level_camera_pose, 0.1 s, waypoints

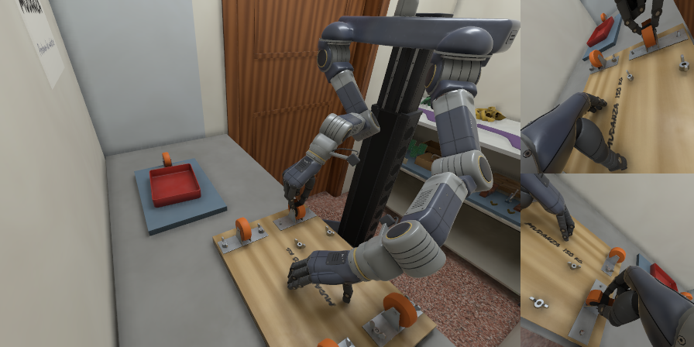R 121 458 562, 0 100 0, -87 0 -49, 6, tips 15 32 124, 16 61 125, 6 44 68, -10 40 60, -21 40 55. L 148 507 330, -3 100 0, 90 3 -44, 96, tips 16 11 122, 21 -106 124, 4 -106 125, -13 -107 122, -28 -104 102. Base. Camera 539, 1 54 84, 100 -3 0
R530614391500600500413500451006t500500500i500500500m500500500r500500500l500500500 L537627332497600500590503456096t500500500i500500500m500500500r500500500l500500500 B500500500

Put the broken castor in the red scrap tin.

R530613390500600500412500452000t505539479i508462478m500500497r500500498l500501498 L537630333500600500590500457096t503496501m498498501
